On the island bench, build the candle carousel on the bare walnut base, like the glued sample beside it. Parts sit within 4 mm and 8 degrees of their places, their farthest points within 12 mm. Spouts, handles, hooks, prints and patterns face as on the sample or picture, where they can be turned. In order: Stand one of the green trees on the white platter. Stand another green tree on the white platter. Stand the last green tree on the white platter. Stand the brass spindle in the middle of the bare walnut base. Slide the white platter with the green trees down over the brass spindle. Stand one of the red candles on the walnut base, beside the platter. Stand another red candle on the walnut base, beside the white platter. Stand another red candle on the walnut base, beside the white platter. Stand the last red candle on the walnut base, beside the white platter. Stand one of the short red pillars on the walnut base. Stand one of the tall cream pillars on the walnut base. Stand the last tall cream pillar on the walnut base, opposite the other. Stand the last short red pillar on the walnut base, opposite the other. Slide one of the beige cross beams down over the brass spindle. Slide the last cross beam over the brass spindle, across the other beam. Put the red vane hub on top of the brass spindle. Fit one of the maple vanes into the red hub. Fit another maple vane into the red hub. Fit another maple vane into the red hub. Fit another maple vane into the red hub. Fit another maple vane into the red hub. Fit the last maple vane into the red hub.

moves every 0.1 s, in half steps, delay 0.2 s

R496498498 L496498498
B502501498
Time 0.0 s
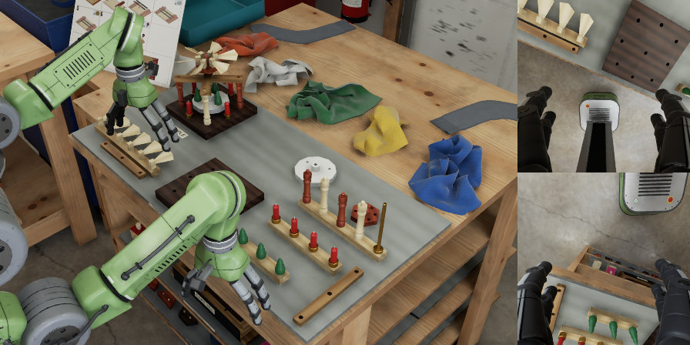C539 R483722430500600500409500542126t518426647i518574647m482574647r482426647e421683390 L432697526500600500591500458126t518574647i518426647m482426647r482574647e376650475

B508505493
B517510487
B527515480
B535519474
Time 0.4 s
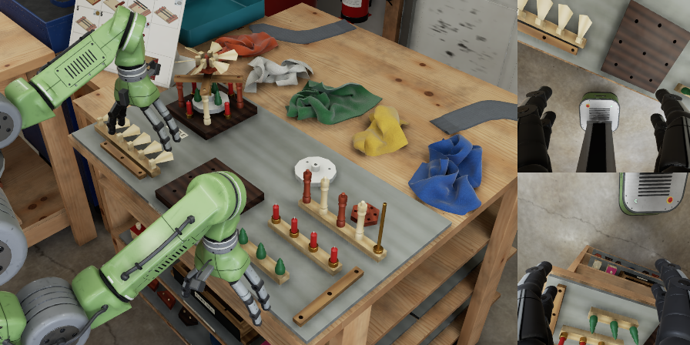C539 R483722430500600500410500543126t518426647i518574647m482574647r482426647e421683390 L434697526500600500590500457126t518574647i518426647m482426647r482574647e377650476

R499500508 B542523468
B547525464
B551527460
B554528458
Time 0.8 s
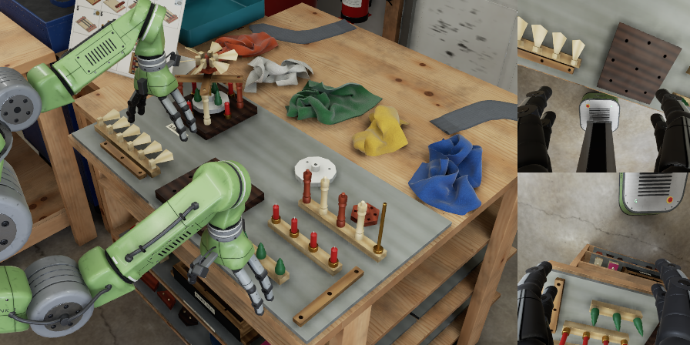C539 R485722440500600500414500551126t518426647i518574647m482574647r482426647e421683405 L446697540500600500586500449126t518574647i518426647m482426647r482574647e385650495

B556529457
B555529457
B554529458
B550527461
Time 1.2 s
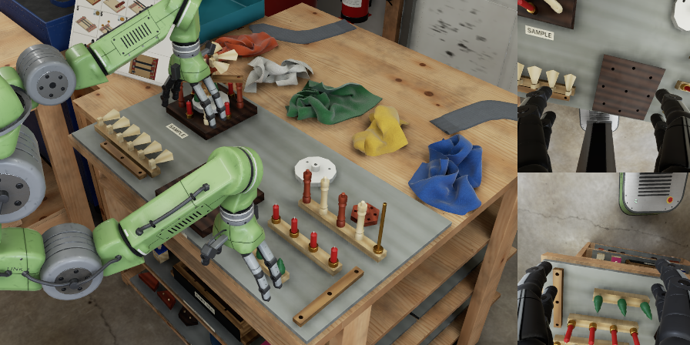C539 R490722448500600500420500560126t518426647i518574647m482574647r482426647e421683419 L461697552500600500580500440126t518574647i518426647m482426647r482574647e394650511

B546525465
B539521469
B533518474
B525514481
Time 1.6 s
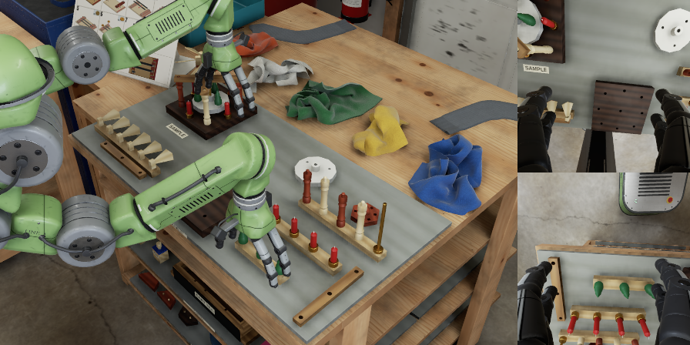C539 R496722457500600500428500569126t518426647i518574647m482574647r482426647e424683438 L480698564500600500572500431126t518574647i518426647m482426647r482574647e410650533

B516509488
B507504494
hold
hold
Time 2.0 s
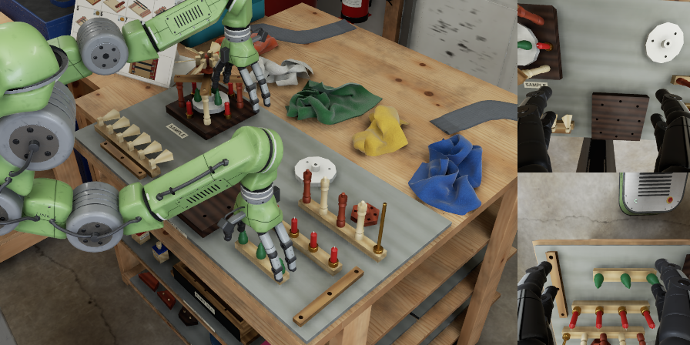C539 R498722460500600500431500572126t518426647i518574647m482574647r482426647e426683444 L486698568500600500569500428126t518574647i518426647m482426647r482574647e415650539

hold
hold
hold
hold
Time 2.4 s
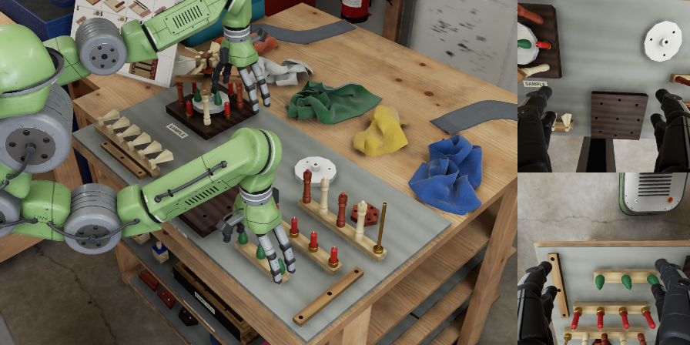C539 R498722459500600500431500572126t518426647i518574647m482574647r482426647e426683444 L486697566500600500569500428126t518574647i518426647m482426647r482574647e415650539

hold
hold
hold
R496508505502504496500t500505500i500495500m500495500r500505500 L481492513497486503500
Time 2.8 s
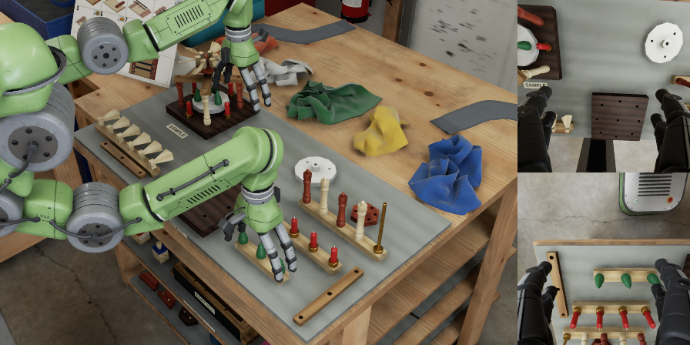C539 R498722460500600500431500572126t518426647i518574647m482574647r482426647e426683444 L486697567500600500569500428126t518574647i518426647m482426647r482574647e415650540

R494518513505510493500t500510500i500490500m500490500r500510500 L462490531493470506500
R491518525509518489500t500512500i500489500m500489500r500511500 L434500541487450510500
R487510536514526484500t500510500i500489500m500489500r500511500e467534494 L410516537482432512500
R483502543513530480500t500507500i500489500m500489500r500511500e477516497 L392526527478424510500e431532527
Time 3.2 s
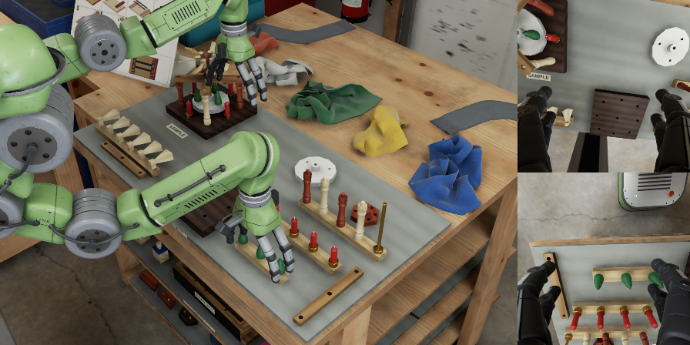C539 R498724461503600502435500576117t518433647i518566647m482566647r482434647e425686444 L482696570497600497579500438126t518574647i518426647m482426647r482574647e414649542

R482498547513530480500t500505500i500489500m500489500r500511500e477508497 L385528517475422507500e417536520
R482494551512530477500t500505500i500489500m500489500r500511500e480506496 L382532509473420506500e406538511
R481496553512530477500t500506500i500489500m500489500r500511500e476508494 L384536506472420503500e397540501
R482498551510530476500t500507500i500489500m500489500r500511500e479506493 L390536502474422499500e394548488
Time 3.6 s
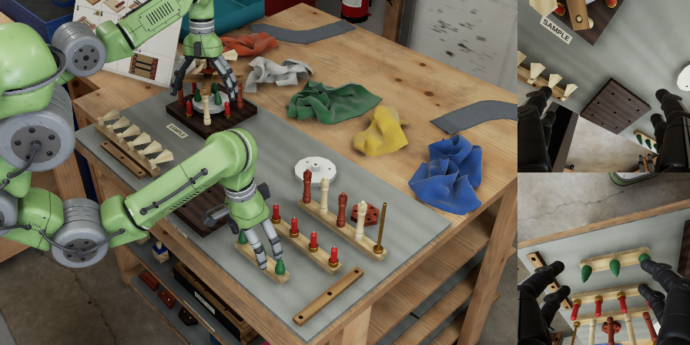C539 R495725472519598509454500589092t518444647i518552647m482552647r482448647e415692442 L457702575500597477600498495126t518574647i518426647m482426647r482574647e395658547

R500500500500500500500t500508500i500489500m500489500r500511500 L498500499500500500500
Rt500508500i500489500m500489500r500511500
R503500499t500509500i500488500m500488500r500512500 L501500498
Rt500509500i500488500m500488500r500512500
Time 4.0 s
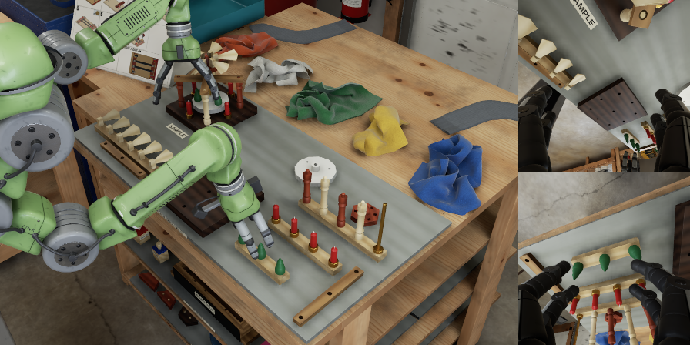C539 R494725475523597510459501591074t518451647i518541647m482541647r482459647e414692441 L451705576504596473600498509126t518574647i518426647m482426647r482574647e390660547

Rt500509500i500488500m500488500r500512500
Rt500511500i500494500m500494500r500506500
Rt500512500i500495500m500495500r500505500
Ri500498499m500498499r500502499
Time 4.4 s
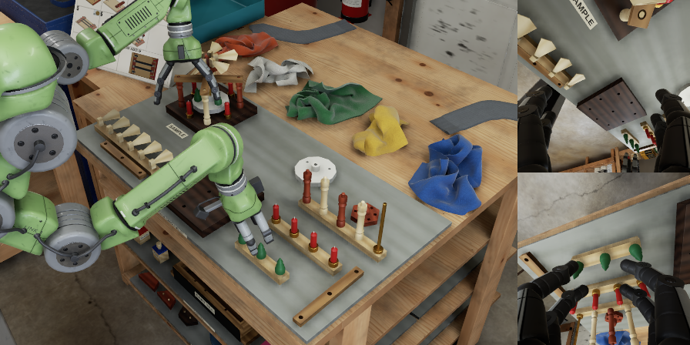C539 R495725475523597510459500591049t518462647i518528647m482528647r482472647e414693441 L452704575504596473600499509126t518574647i518426647m482426647r482574647e389660546

Rt500507498i500487496m500487496r500513496
R499498502t500503500i500499500m500499500r500501500 L494498499498496499500
R502496516t500506499i500494499m500494499r500506499e504502502 L472492499494480499500e473500497
R503494534t500501501i500506502m500506502r500494502 L446492498488464497500e451510492
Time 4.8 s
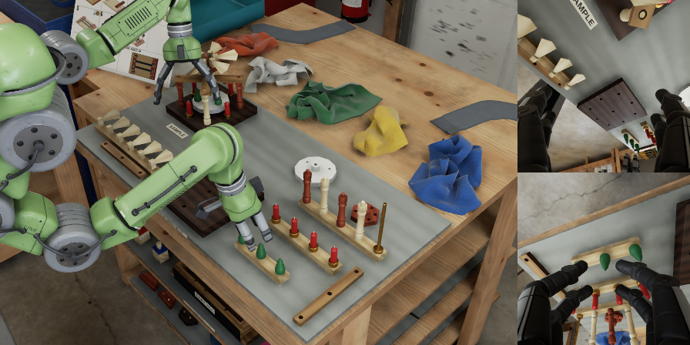C539 R495725475523597510459500591029t518474646i518519645m482519645r482481645e414693441 L452704575504596472600499510126t518574647i518426647m482426647r482574647e389660546

R504494554i500504501m500504501r500496501 L423510497485450495500e426530480
R502498569502506496500t500499500 L413530494482442496500
R498502578504530486500 L422542494481440494500
R490510572508554477500 L439546495480442491500
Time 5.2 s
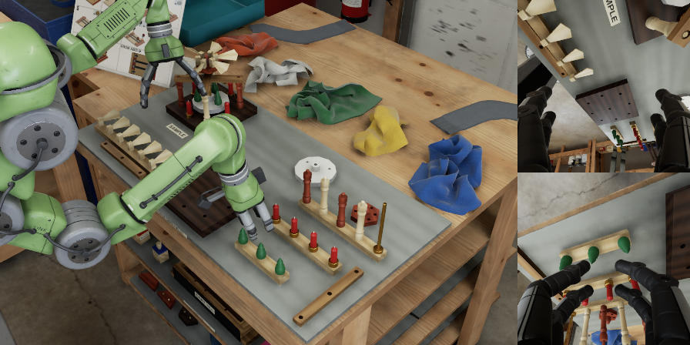C539 R496724483523597510459501591032t518476647i518523647m482523647r482477647e417692443 L441705575515593467593498536126t518574647i518426647m482426647r482574647e380663544

R478522530508564471500 L459548495484448491500
R470530484506566467500 L476542496488456493500
R472532464500566470500 L489524495493474495500
R482530466499558473500
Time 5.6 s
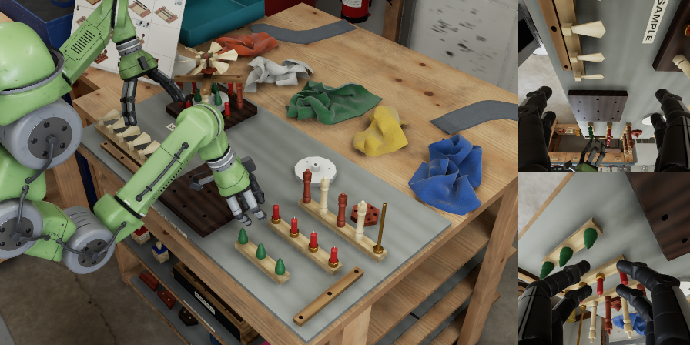C539 R494727493541591501495501600033t518476646i518524647m482524647r482476647e417697444 L430714574534588466572499570126t518574647i518426647m482426647r482574647e365680537

R491534481498536484500
R497536492
R501532498
R498522499
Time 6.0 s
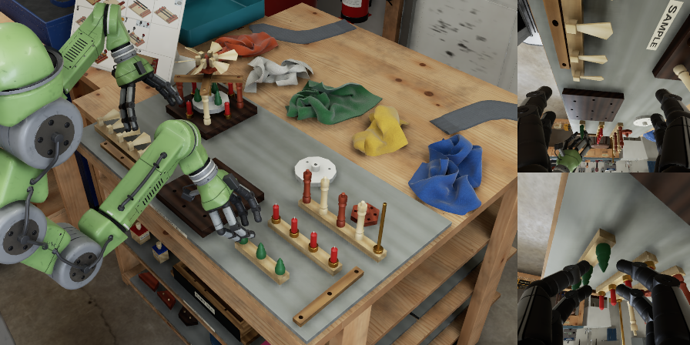C539 R491735487552584484528500596033t518476646i518524647m482524647r482476647e412702439 L430716574538587467566500575126t518574647i518426647m482426647r482574647e362685535

R496514498
R497510497
R499506497
hold
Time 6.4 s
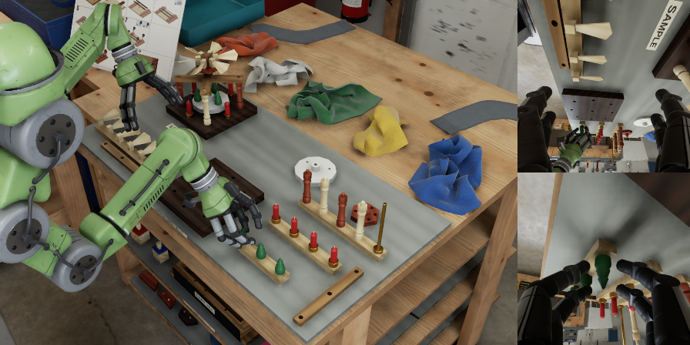C539 R491738487552584484528500596033t518476646i518524647m482524647r482476647e411703438 L430716574538587467566500575126t518574647i518426647m482426647r482574647e362685535

hold
hold
hold
hold
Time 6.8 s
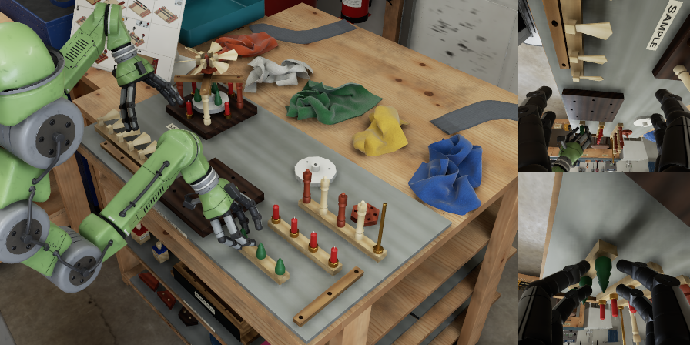C539 R491739487552584485528500596033t518476646i518524647m482524647r482476647e411703438 L430716574538587467566500575126t518574647i518426647m482426647r482574647e362685535

R497498497
L496498498
hold
R498498499
hold
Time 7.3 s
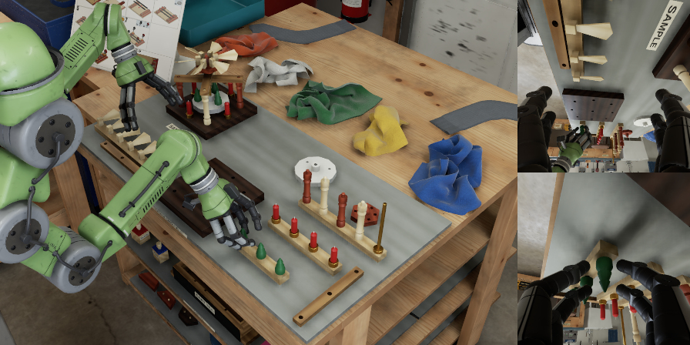C539 R490739487552584485528500596033t518476646i518524647m482524647r482476647e411703438 L429716574538587467566500575126t518574647i518426647m482426647r482574647e362685535

Ri500499500m500499500r500501500
R501500498t500506500i500493500m500493500r500507500
R503502499t500511500i500489500m500489500r500511500
R504504500t500504499i500494498m500494498r500506498
Rt500512495i500481492m500481492r500519492
Rt500499500i500499500m500497500r500503500
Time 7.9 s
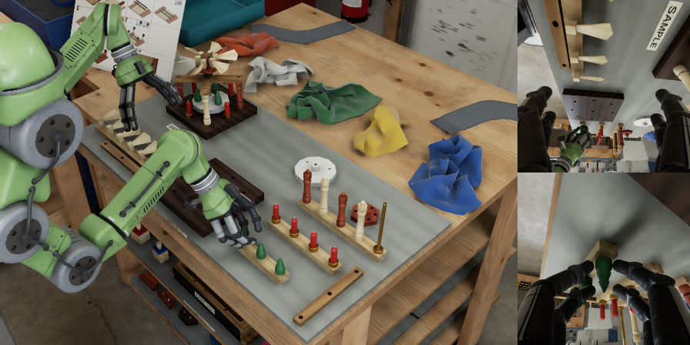C539 R491739487552584485528500596020t518482647i518518647m482517647r482483647e411703438 L429716574538587467566500575126t518574647i518426647m482426647r482574647e362685535

Rt500510498i500488497m500490497r500510497
Rt500519493i500476490m500483493r500517493
Rt500527487i500464480m500471482r500529482
Rt500524488i500466481m500477486r500523486
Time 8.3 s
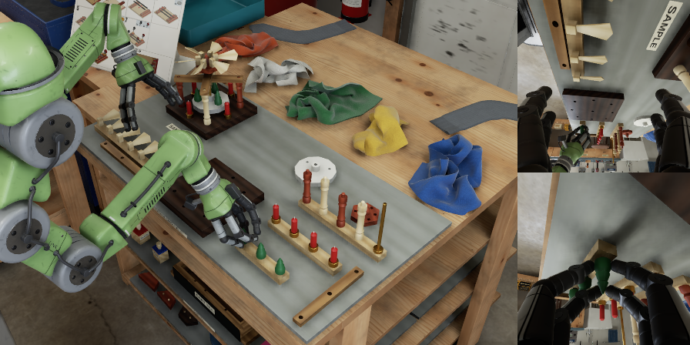C539 R491739487552584485528500596017t518483646i518516646m482508644r482492644e411703438 L429716574538587467566500575126t518574647i518426647m482426647r482574647e362685535

Rt500522489i500468483m500480488r500520488
Rt500520491i500471486m500482491r500518491
Rt500518492i500473487m500484492r500516492
Ri500474488m500485492r500515492
Rt500517493i500475489m500486493r500514493
R499496497t500516494i500476490m500487494r500513494
R499492497i500477490m500488494r500512494
R498486499t500515493i500478490
R498480499t500514494i500479491m500490495r500510495
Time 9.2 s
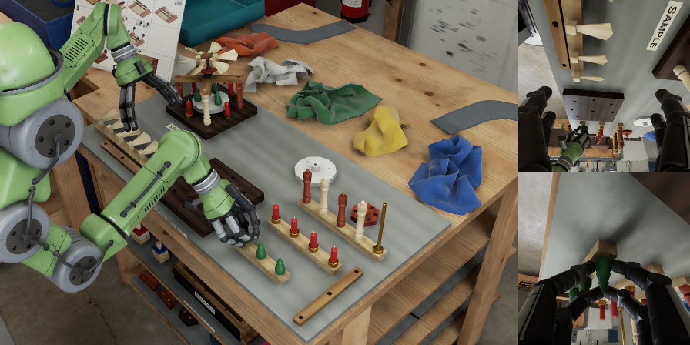C539 R491739487552584485528500596016t518484646i518516646m482505643r482495643e411703438 L429716574538587467566500575126t518574647i518426647m482426647r482574647e362685535

R500464500501498498500i500480492m500491496r500509496
R503444503500496500500t500513495i500481492
R516426518500492500500m500492496r500508496
R531418538500486500500i500481493
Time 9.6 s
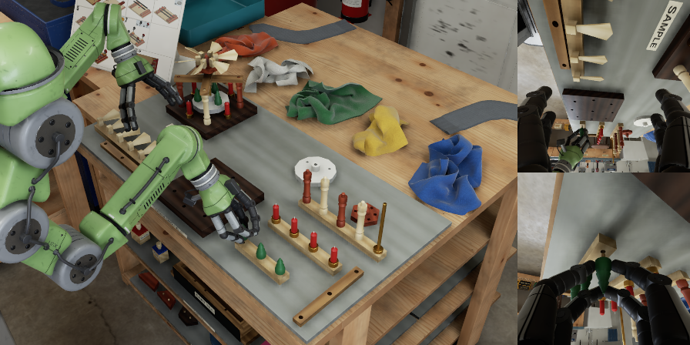C539 R491735487553584485527500596016t518484646i518516646m482506643r482494643e412702438 L429716574538587467566500575126t518574647i518426647m482426647r482574647e362685535

R549424559500482500500t500512495i500482493
R559438574500480500500m500493496r500507496
R568454584500478500500m500493497r500507497e563470569 Le500502500
R571466588500478500500i500483493
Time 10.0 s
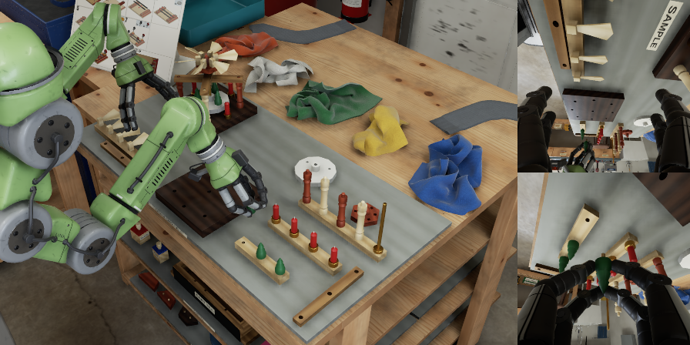C539 R499718497554584491517500599016t518484646i518516647m482506643r482494643e422697451 L429716574538587467566500575126t518574647i518426647m482426647r482574647e362685535

R572476589501478498500
R572486589503478499500
R573496591503476499500 L499498497
R574504594503476499500
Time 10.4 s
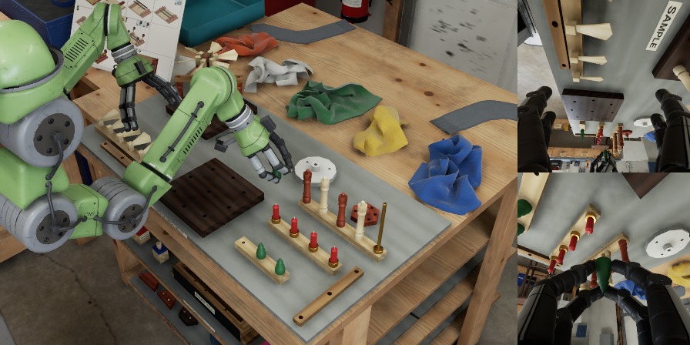C539 R512712513554584497504501600016t518484646i518516647m482506643r482494643e432692462 L429716574538587467566500575126t518574647i518426647m482426647r482574647e362685535

R573514591503476499500
R573522591503476499500
R570534585503478499500
R564546578503478499500
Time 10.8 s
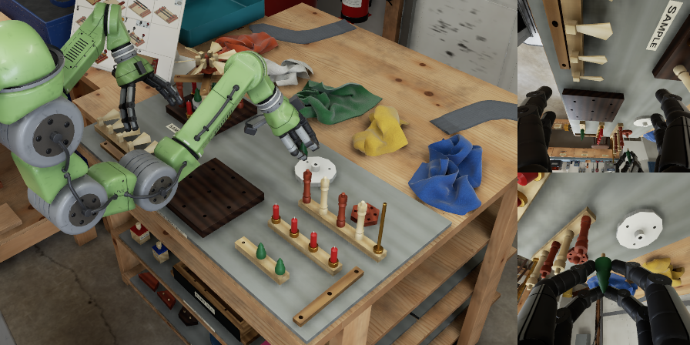C539 R529713535553584507486501599016t518484646i518516647m482506643r482494643e448685478 L429716574538587467566500575126t518574647i518426647m482426647r482574647e362685535

R552560565503478499500
R536568547503478497500
R520568529503482497500
R510562513503488499500
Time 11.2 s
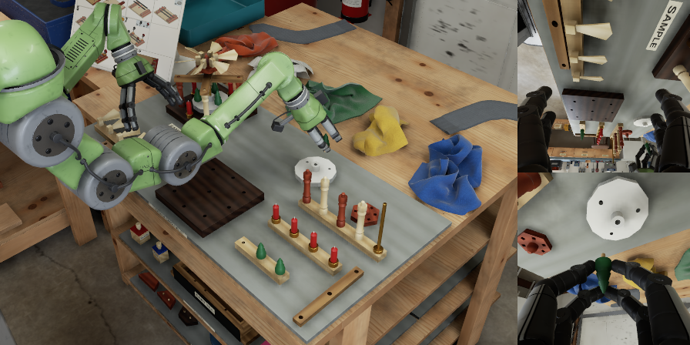C539 R541722550552584514473501596016t518484646i518516647m482506643r482494643e456680485 L430716574538587467566500575126t518574647i518426647m482426647r482574647e362685535

R503548503
R498534499
R496518498
R496508498
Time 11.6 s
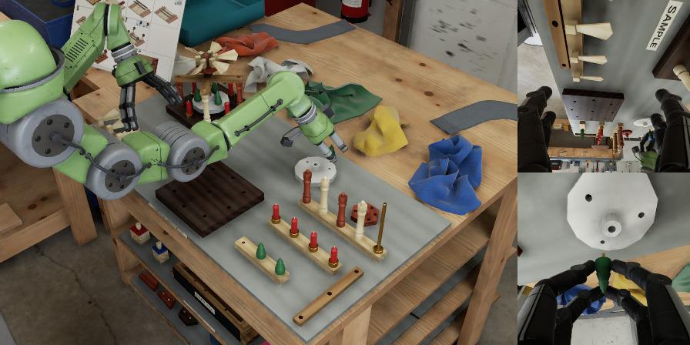C539 R545734554551584519464500593016t518484646i518516647m482506643r482494643e458680487 L429716574538587467566500575126t518574647i518426647m482426647r482574647e362685535

hold
hold
hold
R497498497500498500500
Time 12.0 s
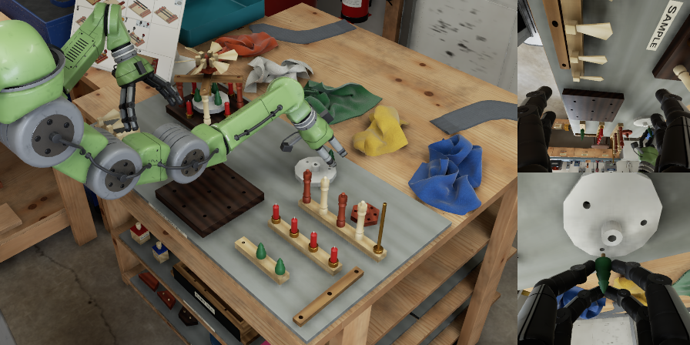C539 R544737554551584519464500593016t518484646i518516647m482506643r482494643e458681487 L429716574538587467566500575126t518574647i518426647m482426647r482574647e362685535

R496500494
R496504494
R497508497
R499510497
R498510499501500498500
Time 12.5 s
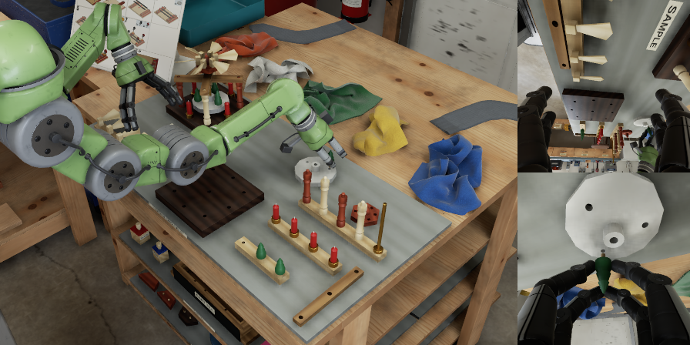C539 R544737554551584520464500593016t518484646i518516647m482506643r482494643e458682486 L429716574538587467566500575126t518574647i518426647m482426647r482574647e362685535

R497510497
R497512497
R499514497
R499516497
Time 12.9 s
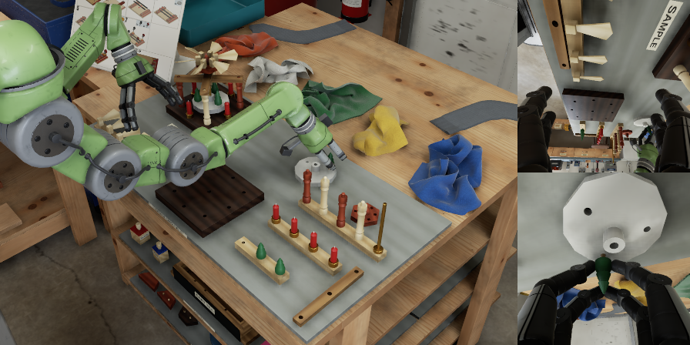C539 R544739554551583520464500593016t518484646i518516647m482506643r482494643e458682486 L429716574538587467566500575126t518574647i518426647m482426647r482574647e362685535

R497518497
R499518497t500513495i500482493m500492496r500508496
R497516497
R497516497t500514495i500481493m500491496r500509496
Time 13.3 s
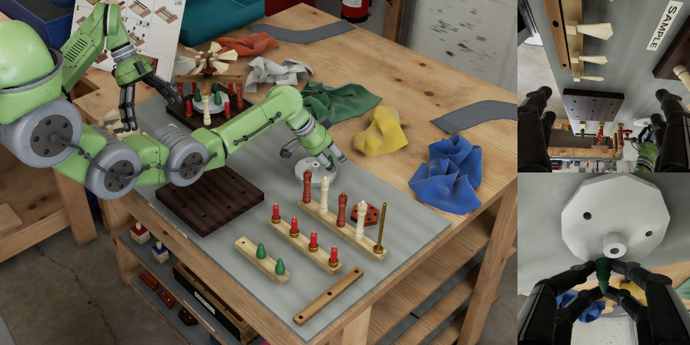C539 R544741554552583520464500593016t518484646i518516646m482506643r482494643e458682486 L429716574538587467566500575126t518574647i518426647m482426647r482574647e362685535

Rm500490495r500510495
hold
Rt501513495i500482494m500491496r500509496
R497508497t500506498i500491497m500496498r500504498
R499500497500500500500t500499500i500500501m500500501r500500501
R499496497i500501500m500501500r500499500
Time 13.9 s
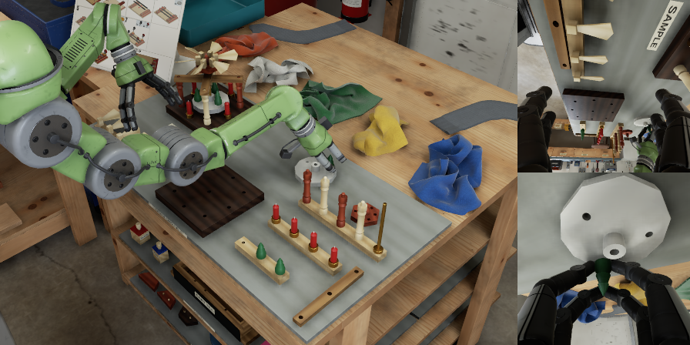C539 R544741554552583520464500593016t518484646i518516646m482506643r482494643e458682486 L429716574538587467566500575126t518574647i518426647m482426647r482574647e362685535

R499496497501500498500t500499500i500502500m500502500r500498500
R499494497t500498499i500502499m500502499r500498499
R496488498t500497500i500503500m500503500r500497500
R496472498t500492500i500507500m500513502r500487502
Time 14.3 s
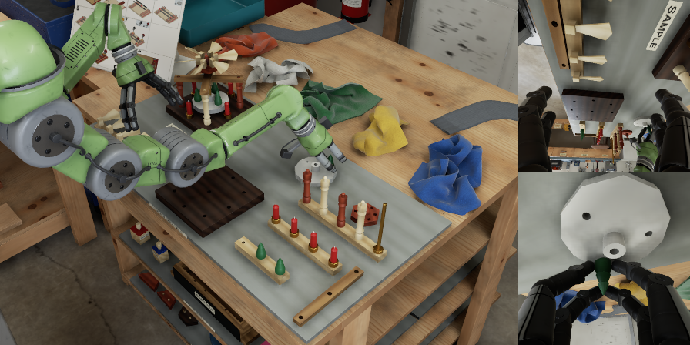C539 R544741554552583520464500593020t518482647i518518647m482508644r482492644e457683486 L430716574538587467566500575126t518574647i518426647m482426647r482574647e362685535

R497454497t500495500i500506500m500514502r500486502
R500436496500502500500i500504500m500512502r500488502
R500428491500504500500m500507501r500493501
R494420469501510498500m500504501r500496501
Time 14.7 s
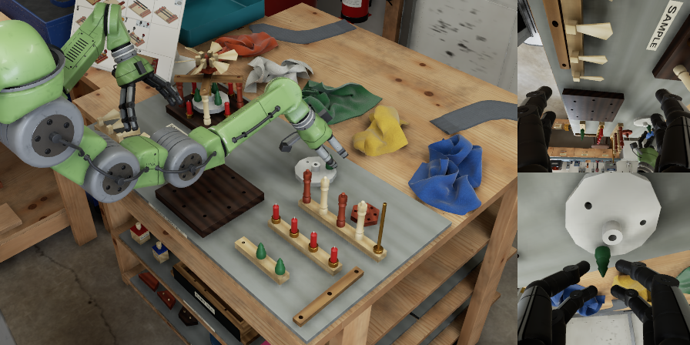C539 R544734554552583521464500593032t518475646i518524646m482519645r482481645e457683485 L429716574538587467566500575126t518574647i518426647m482426647r482574647e362685535

R484420438502518496500
R467432411502524496500
R455450393500526496500 L497498497500500500500
R446472384500526496500
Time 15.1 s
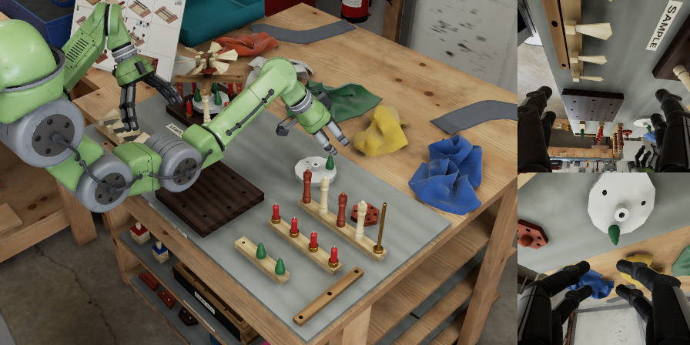C539 R542718545555582517472499596033t518475646i518524646m482524646r482476646e455683482 L430716574538587467566500575126t518574647i518426647m482426647r482574647e362685535

R440486382500526496500
R435496384498526495500
R434504386498526495500
R432512387498526495500
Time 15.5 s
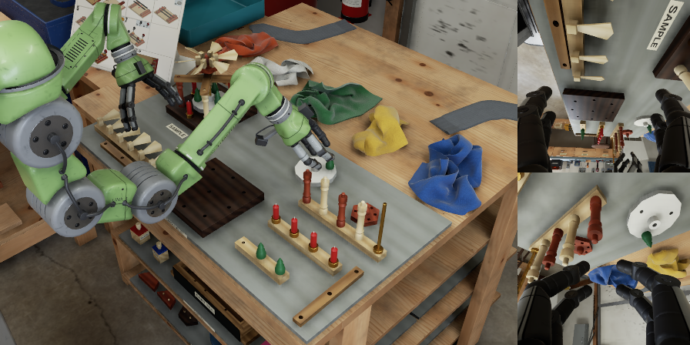C539 R531712522560580508489499599033t518475646i518524646m482524646r482476646e444691470 L429716574538587467566500575126t518574647i518426647m482426647r482574647e362685535

R429516388498528495500
R428524390497528497500
R429534394497526497500
R432544402498526495500
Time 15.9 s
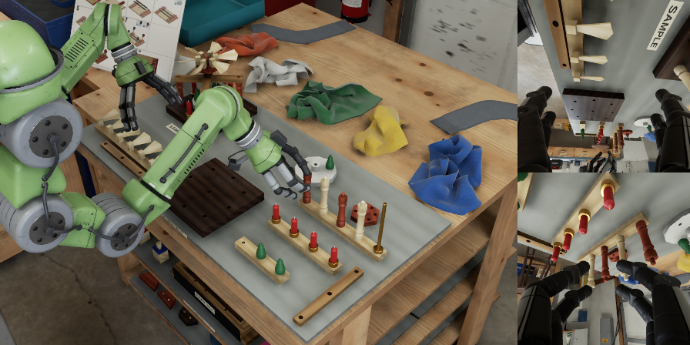C539 R517714499564577496507499600033t518475646i518524646m482524646r482476646e429699455 L429716574538587467566500575126t518574647i518426647m482426647r482574647e362685535

R437554415498526495500
R451560437497522497500
R468564460496514498500
R483558479498508499500
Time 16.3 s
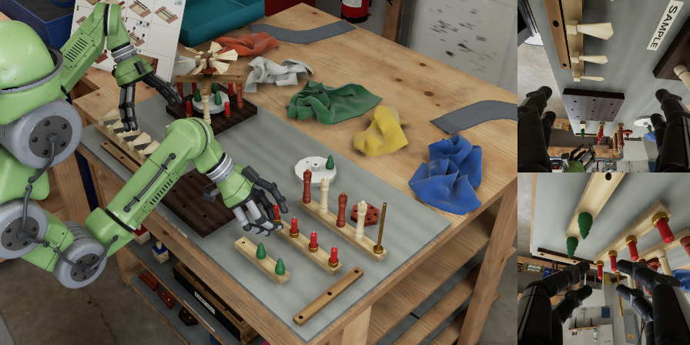C539 R504723480565575485524499597033t518475646i518524646m482524646r482476646e413703441 L429716574538587467566500575126t518574647i518426647m482426647r482574647e362685535

R492548492
R496536498
R498528499
R499520497
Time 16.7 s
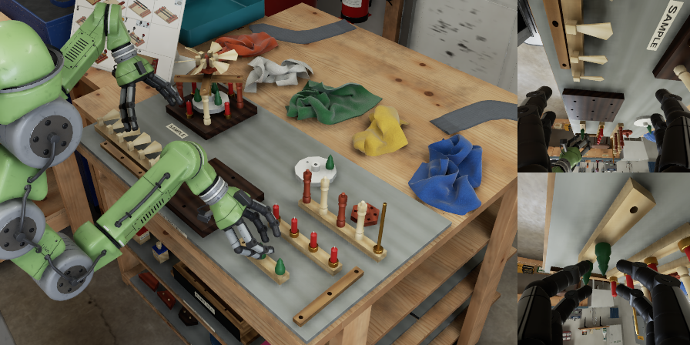C539 R501735476564574480529500596033t518475646i518524646m482524646r482476646e408705435 L429716574538587467566500575126t518574647i518426647m482426647r482574647e362685535

R499512497
R498506499
hold
R498500499
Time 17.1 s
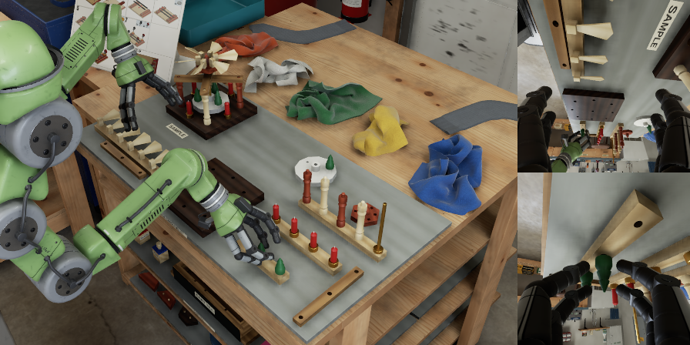C539 R501739476564574480529500596033t518475646i518524646m482524646r482476646e407706435 L429716574538587467566500575126t518574647i518426647m482426647r482574647e362685535

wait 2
Rt500505500i500494500m500494500r500506500
Rt500511500i500489500m500489500r500511500
Rt500511500
Rt500504499i500493498m500494498r500506498
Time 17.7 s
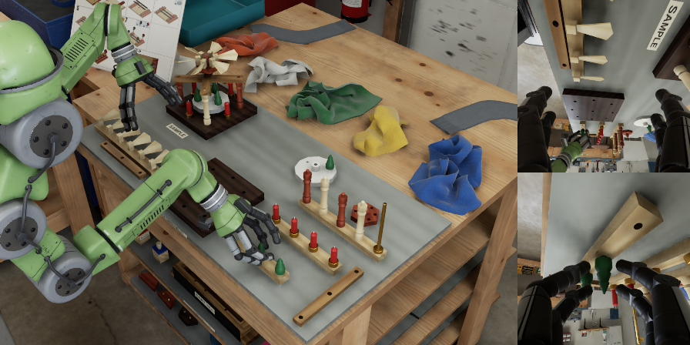C539 R501739476564574481529500596024t518480646i518520647m482520647r482480647e407706434 L429716574538587467566500575126t518574647i518426647m482426647r482574647e362685535

Rt500511495i500481491m500483492r500517492
Rt500520490i500469483m500473485r500527485
R498496499t500522489i500470484m500475486r500525486
R498492499i500470484
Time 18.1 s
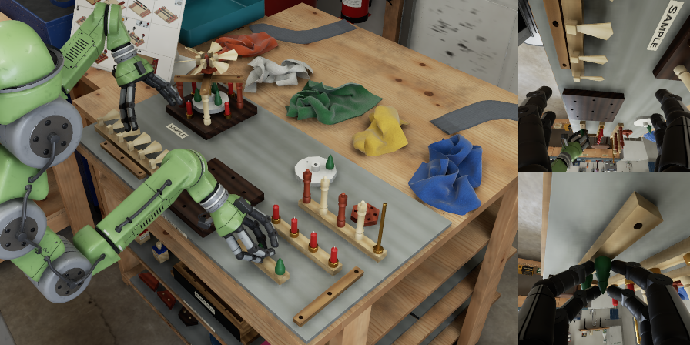C539 R501739476564574481529500596017t518483646i518516646m482508643r482492643e407706434 L429716574538587467566500575126t518574647i518426647m482426647r482574647e362685535

R499486497t501518491i500474487m500485492r500515492
R499480497t501511496i500483493m500494498r500506498
R502466505t500508497i500487495m500498499r500502499
R505446518m500497499r500503499
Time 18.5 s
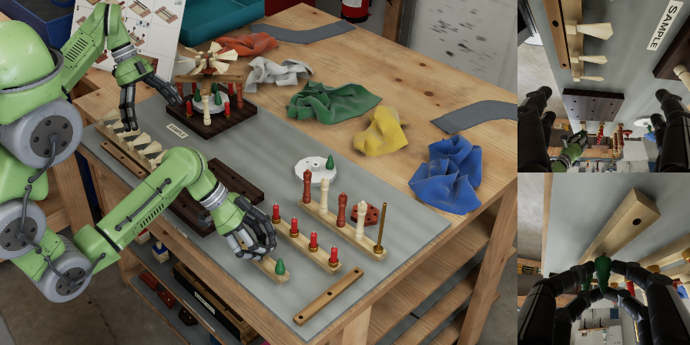C539 R501737476564574481529500596015t518484645i518515645m482505641r482495641e407705435 L429716574538587467566500575126t518574647i518426647m482426647r482574647e362685535

R516436544500496500500
R527440573500494500500
R536452597500492500500
R539464611500492500500
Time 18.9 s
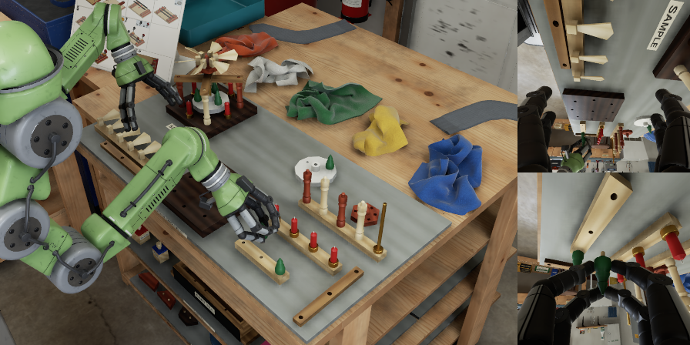C539 R503726482564574482527500596016t518483646i518515646m482506642r482494642e411704439 L429716574538587467566500575126t518574647i518426647m482426647r482574647e362685535

R541476616500490500500t500511496i500485495m500495498r500505498
R540482618500490500500t500513495i500482493m500491496r500509496
R541490616503490499500t500516493i500478490m500488494r500512494
R541496616503490499500t500517492i500475488m500486492r500514492
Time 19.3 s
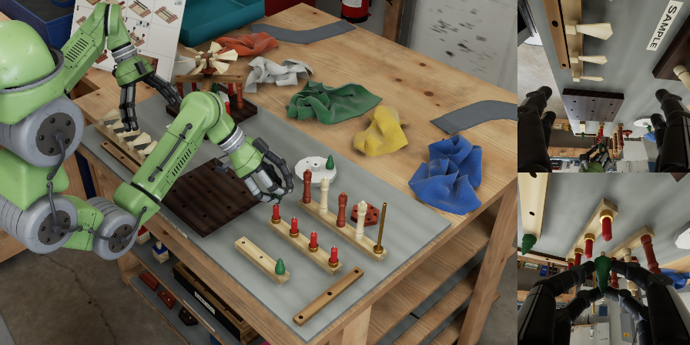C539 R513720509565574485521501598016t518483646i518516646m482506642r482494642e428700460 L430716574538587467566500575126t518574647i518426647m482426647r482574647e362685535

R542502617503490499500t500519491i500472486m500483491r500517491
R542506619502490501500t500521490i500470484m500481489r500519489
R541514616502490501500
R540522614503490499500
